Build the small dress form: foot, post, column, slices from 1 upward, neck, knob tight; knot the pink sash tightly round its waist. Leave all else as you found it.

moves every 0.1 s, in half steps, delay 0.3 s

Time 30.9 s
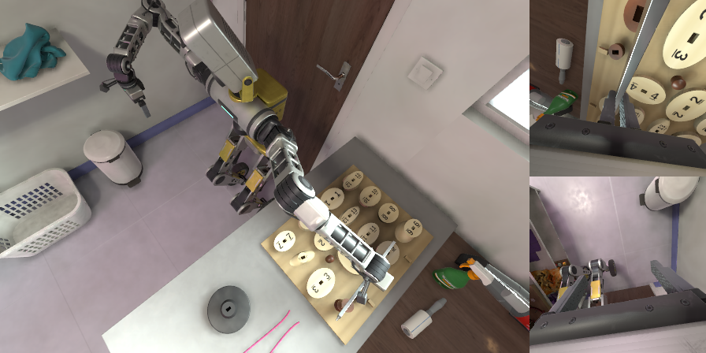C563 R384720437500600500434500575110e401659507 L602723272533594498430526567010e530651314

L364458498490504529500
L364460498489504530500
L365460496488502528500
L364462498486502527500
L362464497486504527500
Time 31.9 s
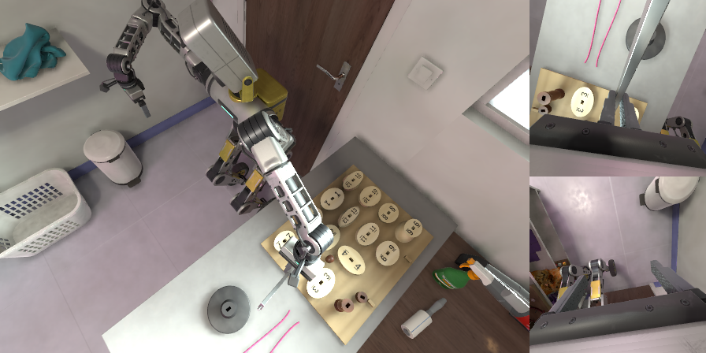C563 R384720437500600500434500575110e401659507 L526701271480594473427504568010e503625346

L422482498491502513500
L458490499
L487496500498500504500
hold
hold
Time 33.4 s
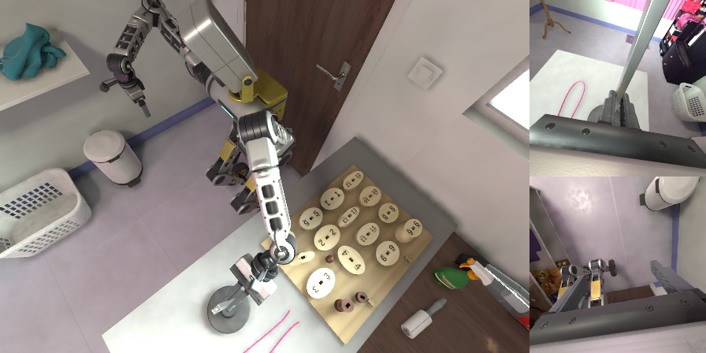C563 R384720437500600500434500575110e401660507 L488687247437552443433500574010e504627342

hold
hold
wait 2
L499508502
L499516502
L498520499
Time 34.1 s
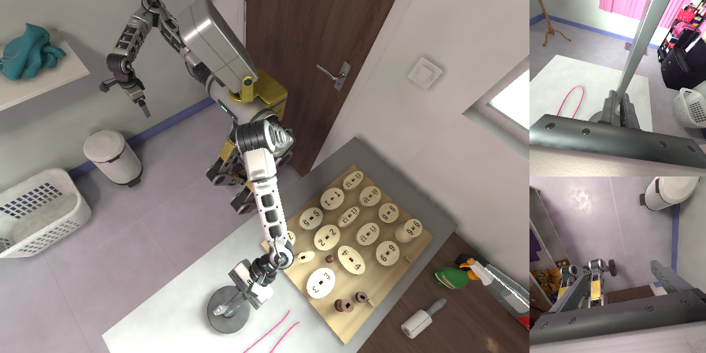C563 R384720437500600500434500575110e401659507 L487691247436550442433500574010e504629339

L498518499
L500516500
L500512500
L500506500
L499502502
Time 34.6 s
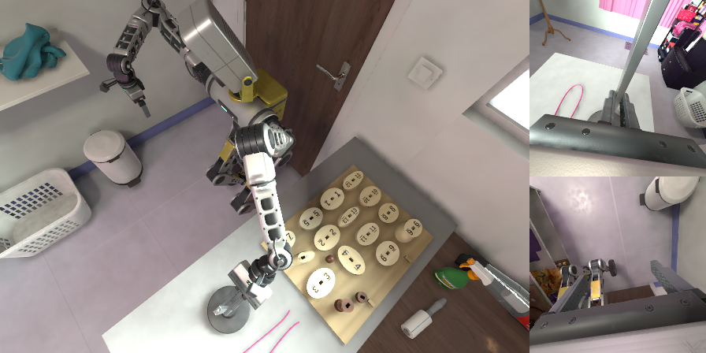C563 R384720437500600500434500575110e401659507 L487695246436550442433500574010e504630337

hold
hold
L500498500
hold
hold
L500498500
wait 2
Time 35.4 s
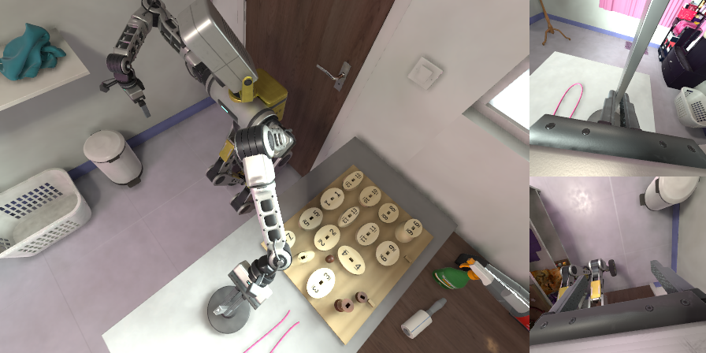C563 R384720437500600500434500575110e401659507 L487696246436550442433500574010e503631337

L500508500
L500518500
L500524500
L500524500
L500524500
L500520500
L500512500
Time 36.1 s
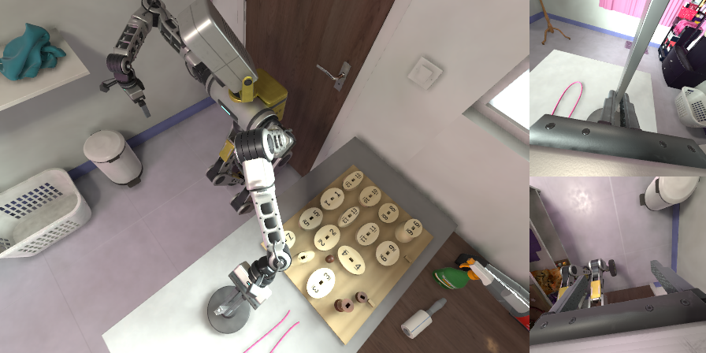C563 R384720437500600500434500575110e401659507 L487700246436550442433500574010e503632336

hold
hold
L500504500500500500516
hold
L498504499
hold
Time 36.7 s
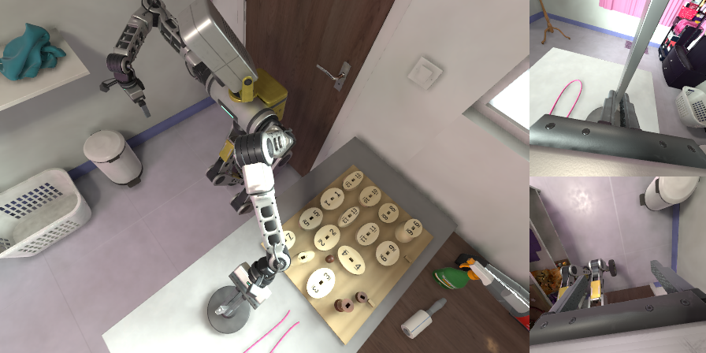C563 R384720438500600500434500575110e401659507 L487703247436550442433500574010e503634334

L504498502e508494502
L519494516
L536488534
L557482547502498501500
L573484551503496499500e532470525
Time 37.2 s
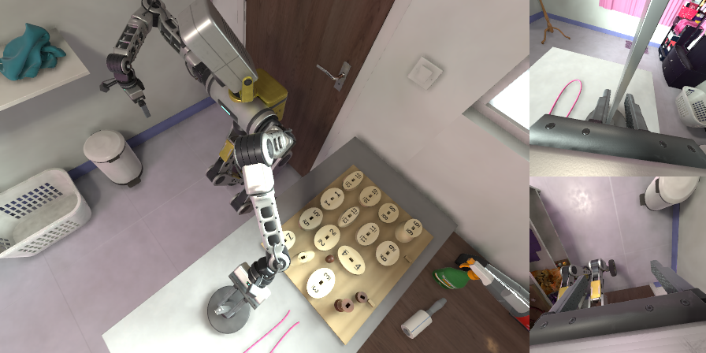C563 R384720437500600500434500575110e401659507 L487704247436550442433501574026e505632334

L593496538504490497500e537478515
L610512518506482496500e537492499
L620524499507476495500e536504482
L624532487508472493500e534512473
L626536482510470494500e535518466
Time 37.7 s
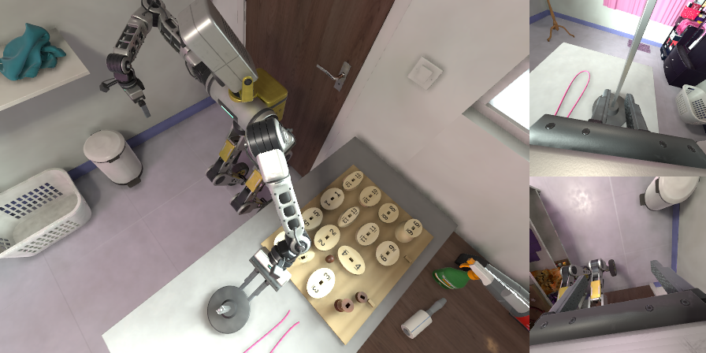C563 R384720438500600500434500575110e401659507 L507701258440552439428500570026e513627338

L626536482510468494507e536522465
L628534482510468494500e536524465
L627534484510468494510e538528465
L627536484510468494500e542534466
L625534483509468496510
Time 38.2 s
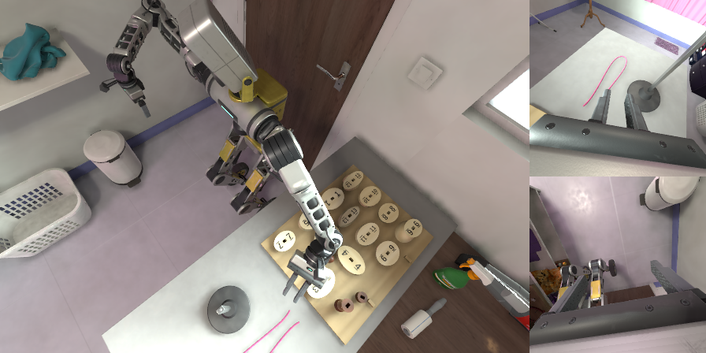C563 R384720437500600500434500575110e401659507 L538709255458559431414499551031e521630332

L624534485511468497500
L619532487511470497505
L598526489508476497500
L570518491504482497500
L537510494501490498500
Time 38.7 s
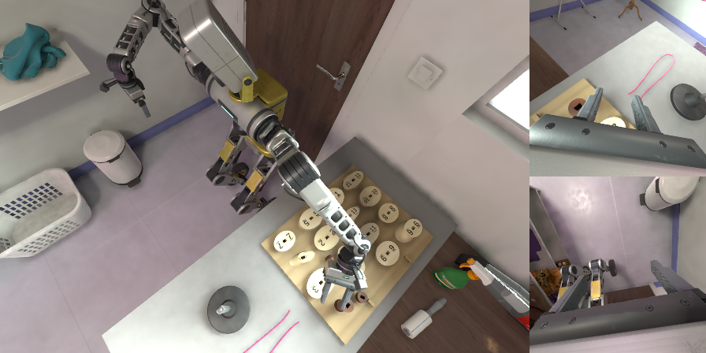C563 R384720437500600500434500575110e401660507 L572718250482567428403499524051e532640322

hold
hold
hold
hold
L500524500
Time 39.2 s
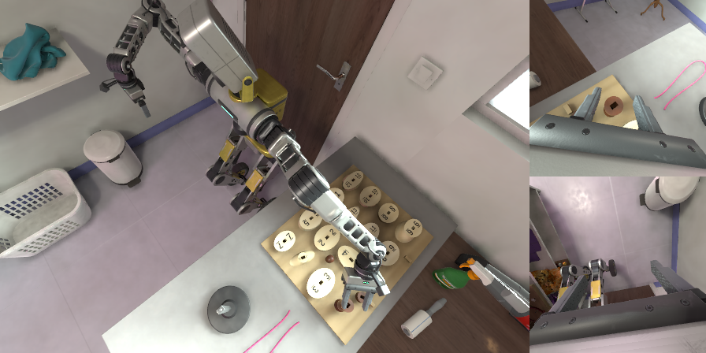C563 R384720437500600500434500575110e401659507 L588723248493571429401500510056e539646318

L498550499
L500558500
L500552500
L500544500
L500538500
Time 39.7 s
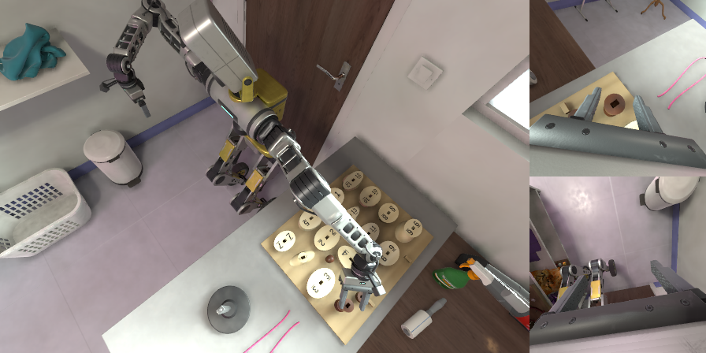C563 R384720437500600500434500575110e401659507 L588731248493570429401500510056e541650316

L500522500
L500508500
hold
hold
L499500502502500501460
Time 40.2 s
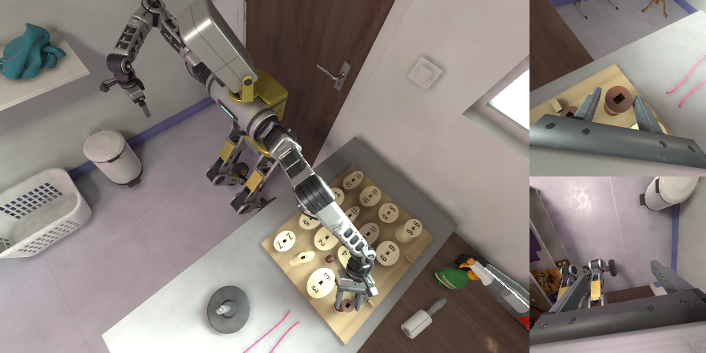C563 R384720437500600500434500575110e401659507 L588739248493570429401500510056e544654315

L499500502502500501460
L500498500500500500460
L501498498498500499490
L500500500500500500490
L500500500500500500490e503496504
Le504496505
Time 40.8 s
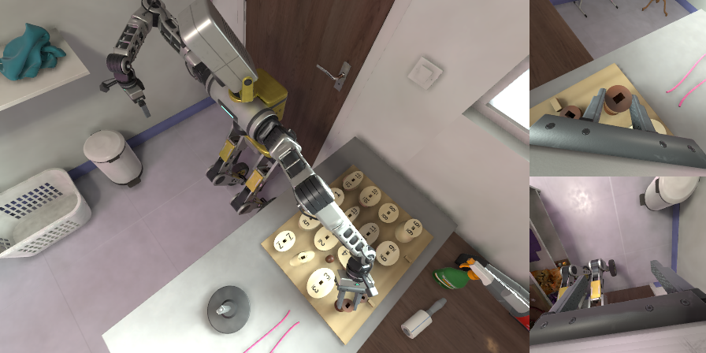C563 R384720437500600500434500575110e401659507 L588739248492571430401500510041e544654315

hold
hold
hold
hold
L500478500
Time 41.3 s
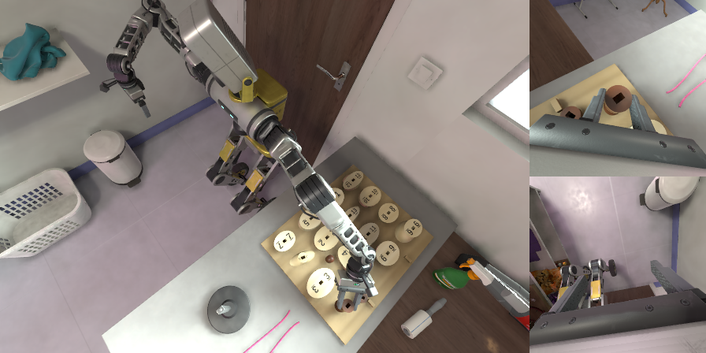C563 R384720437500600500434500575110e401660507 L588739248493571430401500510041e545653315

L498452499
L495422497
L488404494
L456414473500498500500
L422436451
L399454439500498500500
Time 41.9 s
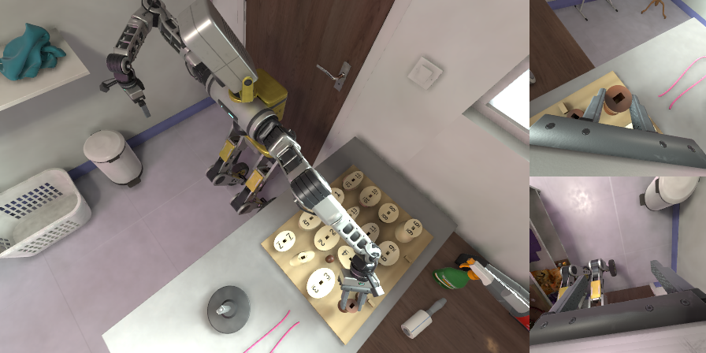C563 R384720437500600500434500575110e401660507 L587724248493571430401500510041e538647318

L393460441500498500500e424490508
L393450454500498500500e422488516
L396436474500498500500e419484526
L404420498500498500500e418476541
L415408517500496500500e423470553
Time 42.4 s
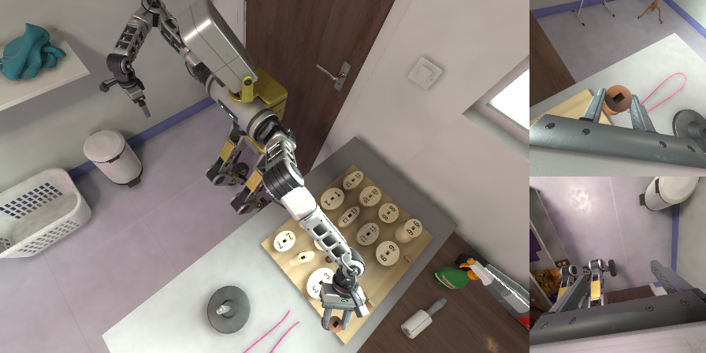C563 R384720437500600500434500575110e401659507 L564711235494571430400500508041e522643319

L425402533
L433400542500498500500
L436400546
L436398546502498501500
L436398546
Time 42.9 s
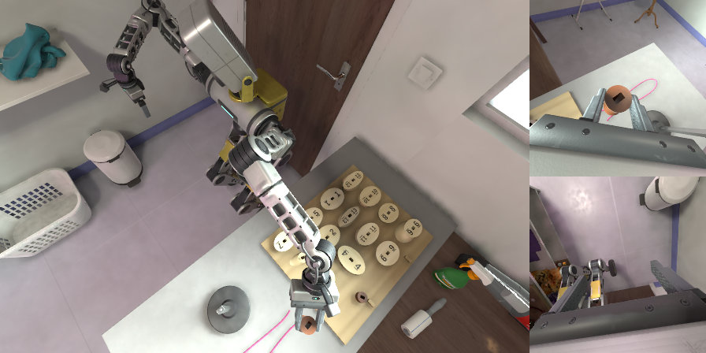C563 R384720437500600500434500575110e401659507 L540688238496571429400500505041e501636332

L436398546500498500500
L436398546500496500500
L436398546
L436400546500498500500
L439404545
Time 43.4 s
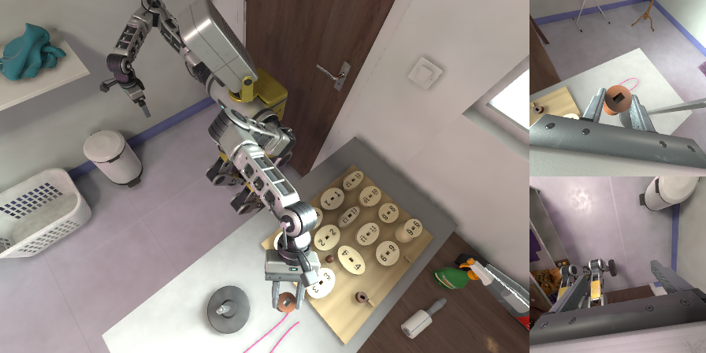C563 R384720437500600500434500575110e401659507 L521657252498571429400500502041e485632351

L450420537500498500500
L465444525
L481472511
L494490504
hold
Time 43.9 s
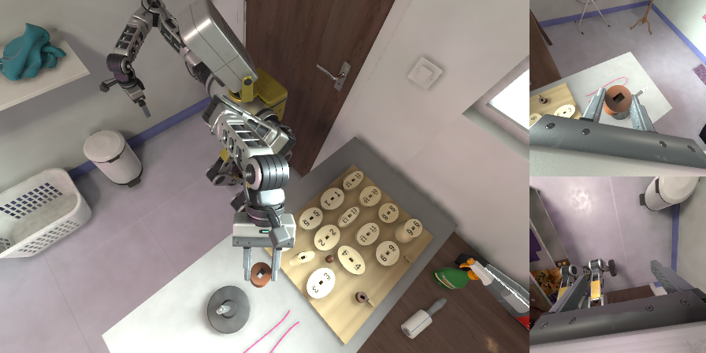C563 R384720438500600500434500575110e401659507 L506634263500571429400500500041e482631359

hold
hold
hold
L501502498
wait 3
L488502487
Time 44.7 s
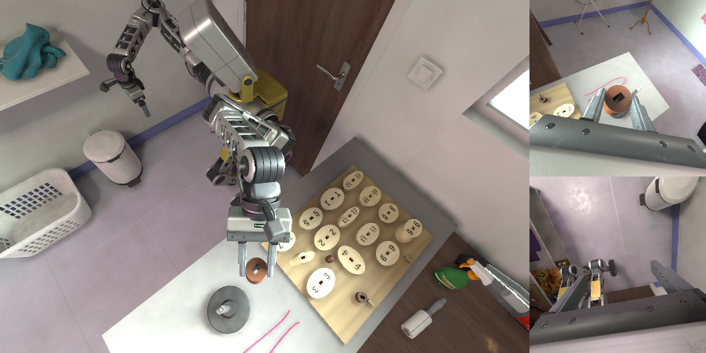C563 R384720437500600500434500575110e401659507 L506633263500571429400500501041e483631359

L473502473
L460504459
L452504453
L449504451
L450502452
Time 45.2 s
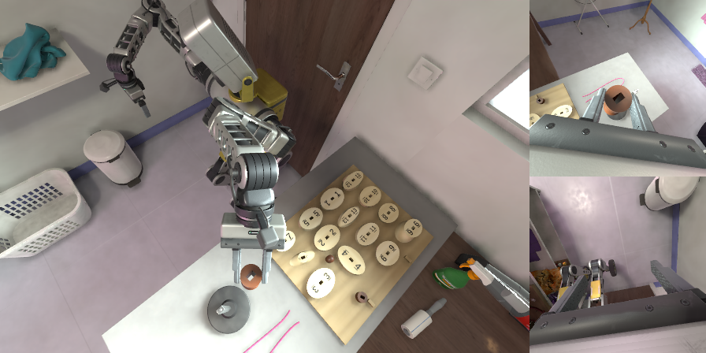C563 R384720437500600500434500575110e401659507 L502634259500571429400500501041e483632357

L458502458
L467502467
L481500484
hold
L500498500
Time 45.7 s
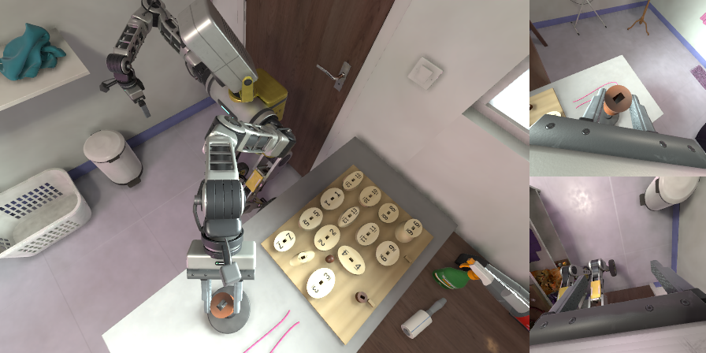C563 R384720437500600500434500575110e401659507 L490635247500571430400500500041e485636346

hold
L500502500
L500506500499508502500
L497512501499514502500
L497518501500510500500e495494513
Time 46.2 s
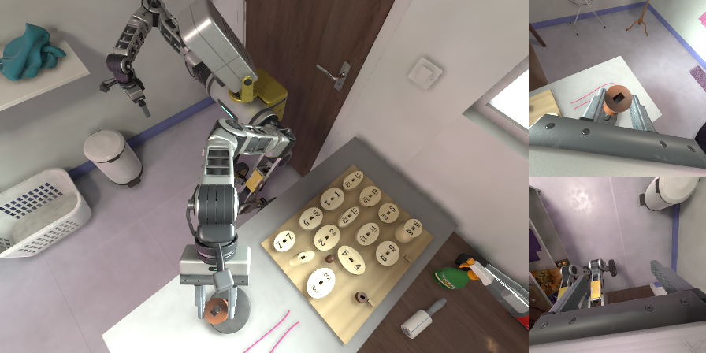C563 R384720437500600500434500575110e401659507 L488635245500571429400500501041e486637344

L498524499
L500526500
L500524500
L499514502
hold
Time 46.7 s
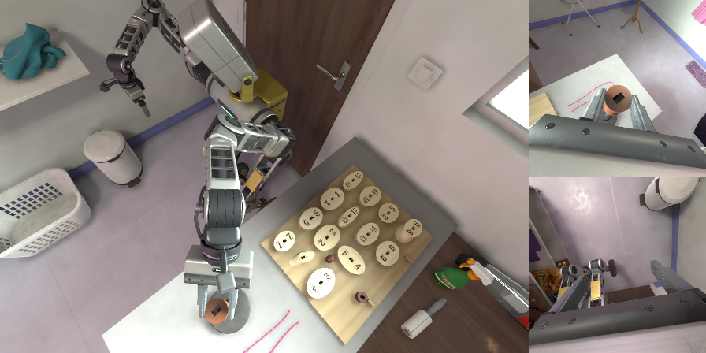C563 R384720437500600500434500575110e401659507 L488640245495571429400500507041e483636347

hold
hold
hold
L501518498
L501542498
L498562499
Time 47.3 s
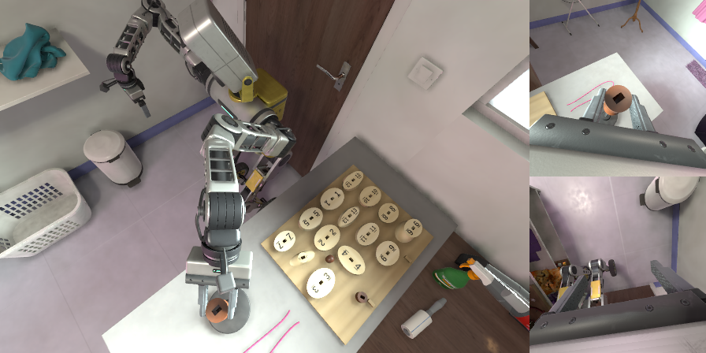C563 R384720437500600500434500575110e401659507 L488642246495571429400500507041e482637348

L500574500
L500588500
L500600500
L500604500
L500604500
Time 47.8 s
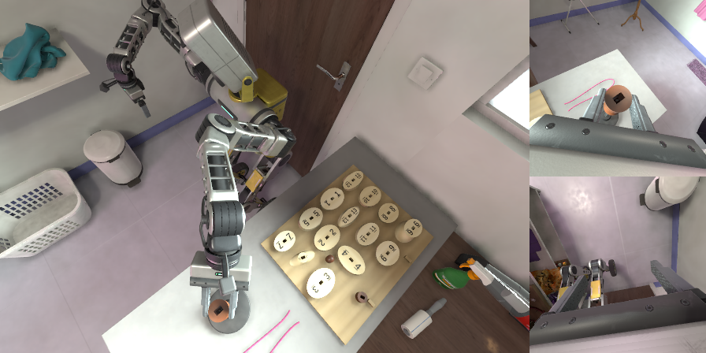C563 R384720437500600500434500575110e401659507 L488657245495570429400500507041e475642351

L499604502e482524504
L499606502
L501604503
L502606501
L500606500
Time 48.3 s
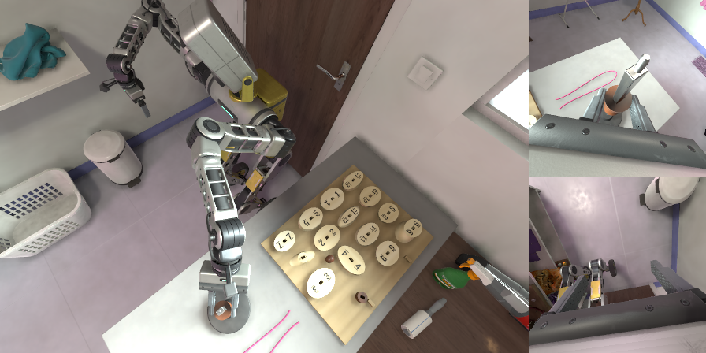C563 R384720437500600500434500575110e401660507 L488685245495570429400500507041e469650353

L500604500
L500602500
L500596500e493538478
L500576500
L502550501
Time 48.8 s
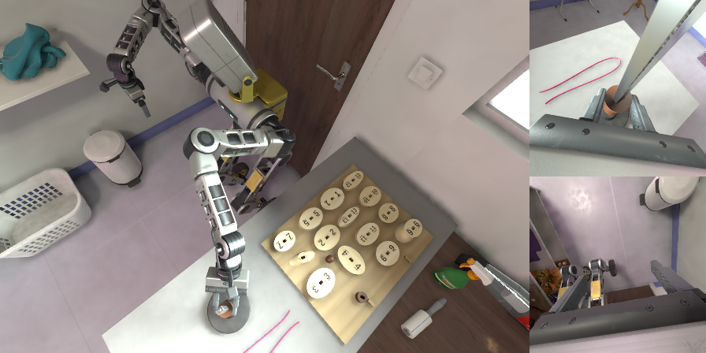C563 R384720437500600500434500575110e401660507 L488714245495571429400500507041e465660349

L502524501
L500508500
hold
hold
L498500499500500500516
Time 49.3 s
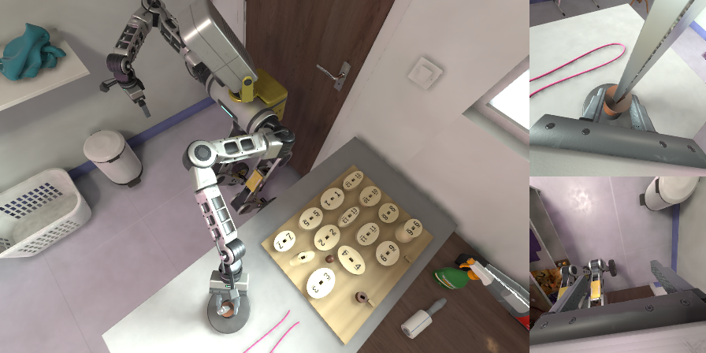C563 R384720437500600500434500575110e401659507 L488728245495571429400500507041e464666347

hold
hold
L500500500
Le506486496
Le518466491
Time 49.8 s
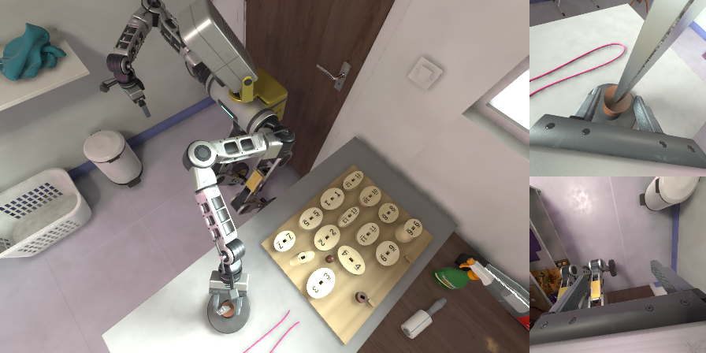C563 R384720437500600500434500575110e401659507 L488729245495571429400500507057e464666347

Le526454489
Le529456488
L501494503e527456491
L502474514e518456509
L501456532e508458533
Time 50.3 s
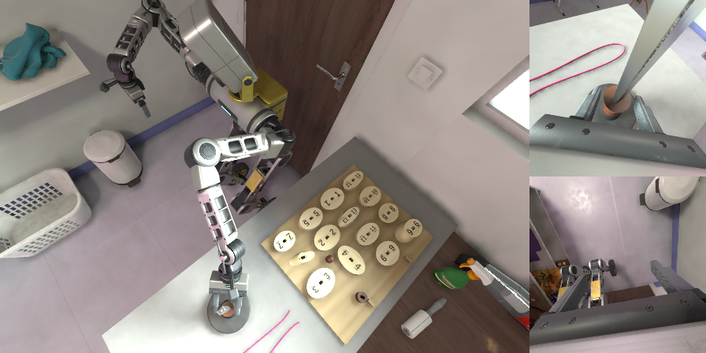C563 R384720437500600500434500575110e401660507 L488729245495570429400500507057e467660345

L507458569502500501500e495458563
L520472598506494501500e507442573
L550490595517480502500e533430550
L579506579529466501500e541442521
L594516557536456505500e521478495
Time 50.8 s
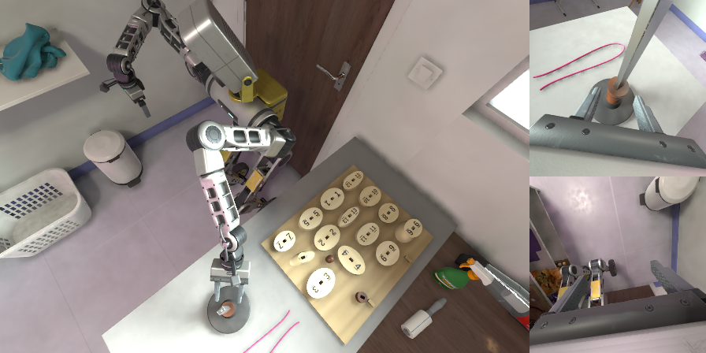C563 R384720437500600500434500575110e401659507 L489721256495571430400499507057e470648352

L597516543536452505500e498512479
L589516537531456505500
L580514532526460507500
L585514532526458511500
L590512535525454513500
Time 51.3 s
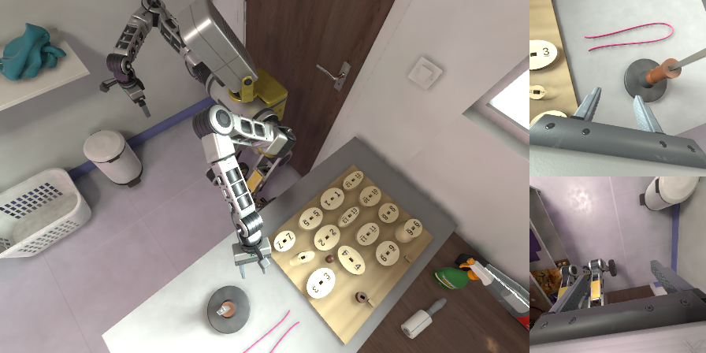C563 R384720437500600500434500575110e401659507 L513723274514588455405499469057e475640355

L582512533520458510500
L573510528514462507500
L579510529512458508500
L589512532511454510500
L580512532507458508500
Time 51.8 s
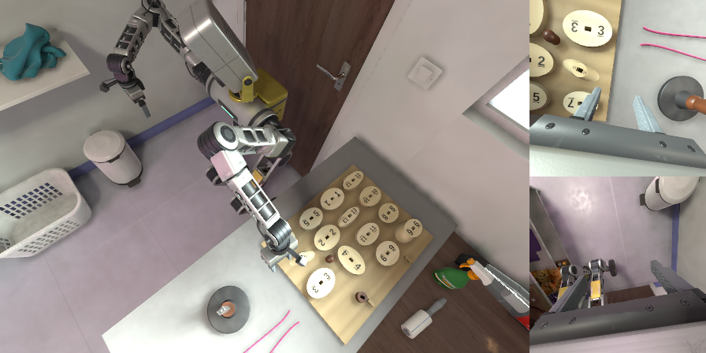C563 R384720437500600500434500575110e401659507 L534726283517596479424499435057e481642342

L569510531504462505500
L571510550501456498500e529504474
L578514571500446496500
L573516589498442490500
L566516599498442486500
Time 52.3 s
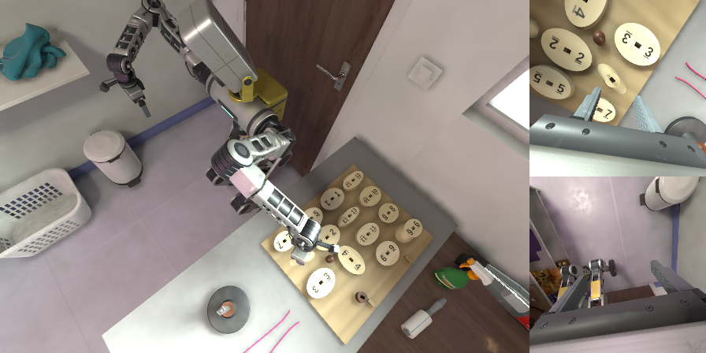C563 R384720437500600500434500575110e401659507 L556729293517598492456500410057e491643331

L559514600499446479500
L555512594501450476500
L548510581503456477500
L544510572505462478511
L548510578508460475500e502550470
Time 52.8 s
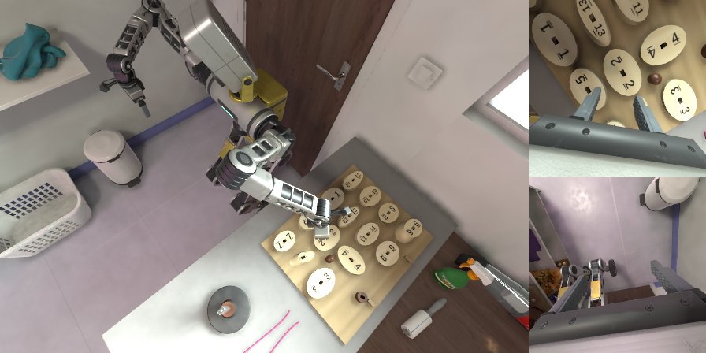C563 R384720438500600500434500575110e401659507 L572733316531595502502501400057e492647327

L552510592513454471526e504566462
L552510596515450467500e513584457
L549510593516452468512
L543508578516460472500
L533504559513470480500
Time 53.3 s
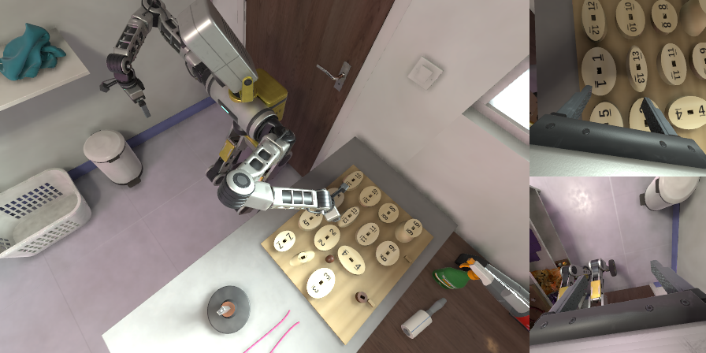C563 R384720437500600500434500575110e401660507 L586735339548584524543502410086e492660319

L515500532508484488500
L503500511
hold
hold
L498522499
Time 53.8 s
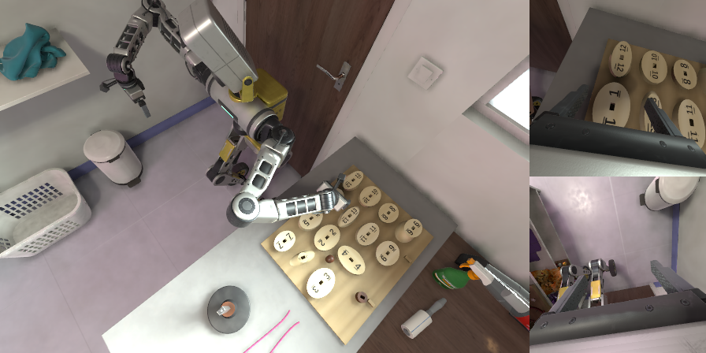C563 R384720437500600500434500575110e401659507 L594737355553570547566500425099e497679311

L498546499
L500556500
L498558499
L498550499
L500538500
